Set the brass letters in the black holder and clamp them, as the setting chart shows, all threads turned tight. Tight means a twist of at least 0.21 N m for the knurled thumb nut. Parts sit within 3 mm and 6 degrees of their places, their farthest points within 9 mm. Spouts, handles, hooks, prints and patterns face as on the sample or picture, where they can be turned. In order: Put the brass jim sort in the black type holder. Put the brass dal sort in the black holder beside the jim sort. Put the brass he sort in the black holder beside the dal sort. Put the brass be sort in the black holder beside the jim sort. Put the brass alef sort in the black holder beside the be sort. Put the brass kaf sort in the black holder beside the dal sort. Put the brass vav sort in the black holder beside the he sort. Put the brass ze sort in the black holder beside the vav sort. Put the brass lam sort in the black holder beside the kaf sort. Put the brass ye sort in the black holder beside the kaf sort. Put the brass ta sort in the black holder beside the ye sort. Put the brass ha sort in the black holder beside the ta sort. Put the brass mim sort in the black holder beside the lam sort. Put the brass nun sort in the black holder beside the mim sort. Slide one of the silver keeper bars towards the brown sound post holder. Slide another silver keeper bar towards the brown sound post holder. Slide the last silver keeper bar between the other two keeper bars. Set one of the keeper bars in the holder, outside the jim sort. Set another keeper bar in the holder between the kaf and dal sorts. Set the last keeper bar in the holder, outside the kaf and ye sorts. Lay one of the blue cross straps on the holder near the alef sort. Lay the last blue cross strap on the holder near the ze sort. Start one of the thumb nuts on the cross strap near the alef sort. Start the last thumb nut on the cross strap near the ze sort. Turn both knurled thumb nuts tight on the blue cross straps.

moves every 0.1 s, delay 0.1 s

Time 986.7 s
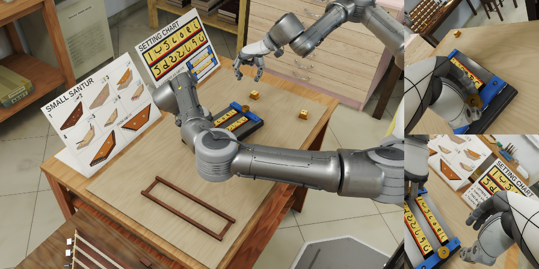C545 R540705528500600501406500535042t514522634i526580636m507580635r490543571e639657570 L498741489500600500407500463022t515469634i525430635m504431634r489453560e510674407

Lt504458480
L502499499t504458480
Lt504458480
Lt504458480
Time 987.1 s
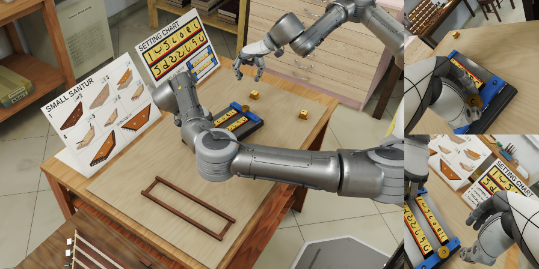C545 R540705528500600501406500535042t514522634i526580636m507580635r490543571e639657570 L498741489500600500409500459022t515469634i526431635m505431635r489453560e509674405

Lt504460482i497519493m501518491
L503499499500500500500t501479493i498509497m501509496
L503499499500498500500t500501500i500501500m500501500
L503499499500497500500i500499500m499500500
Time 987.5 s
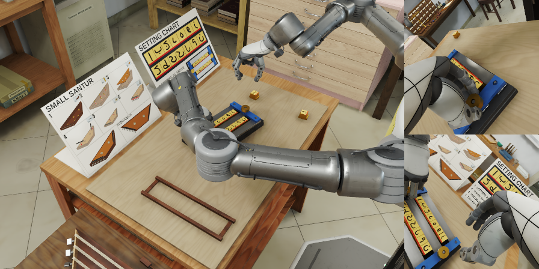C545 R540705528500600501406500535042t514522634i526580636m507580635r490543571e639657570 L498741489500600500409500458024t515470634i526430635m505431635r489453560e509674404

L503499499500497500500m500499500
L502499499500497500500t500499500i500499500m500499500
L502499500500497500500t500499499i500498500m500498500
L501496500500497500500t500503499i500494500m500494500r500501501
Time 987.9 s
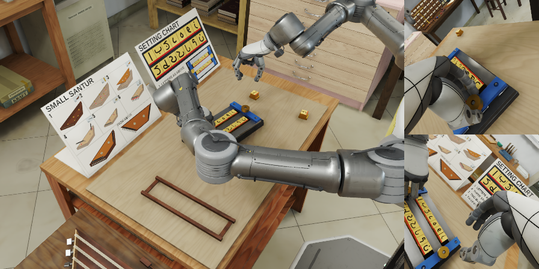C545 R540705528500600501406500535042t514522634i526580636m507580635r490543571e639657570 L498741489500600500412500453028t515473634i526429635m505429635r489453560e509673402

L501491499t499507499i500491500m501490500r500502505
L501480499500500500500t499507500m502493500r500503507e500488502
L501467499t499503500r500502507
L501454500r500501505
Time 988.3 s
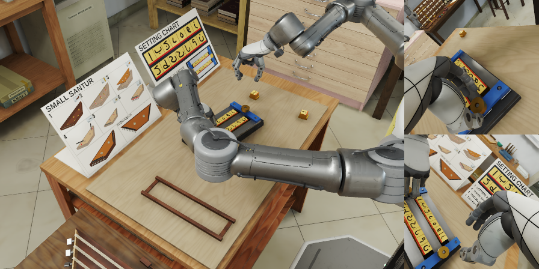C545 R540705528500600501406500535042t514522634i526580636m507580635r490543571e639657570 L498733489500600500412500452043t514480633i526420635m506421635r489456567e508668401

L502446500r500500504
L501447499e502475504
L501452499t500499501e503475506
L501464499
